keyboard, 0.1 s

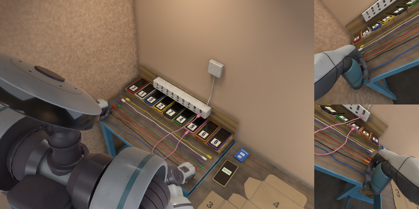R 117 1172 605, 4 100 3, 75 -6 66, 0, tips 24 44 133, 28 71 135, 9 54 90. L -325 1171 1016, 7 99 9, -60 11 -79, 0, tips 24 -46 133, 28 -66 135, 9 -54 89. Base. Camera 1177, -1 72 69, 100 1 0

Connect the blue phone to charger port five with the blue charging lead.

R> a7 r8 s6 i1 e2 l1 thumb 0 1 -1 middle 0 0 -1 L> a5 r8 s7 i1 q1 l1
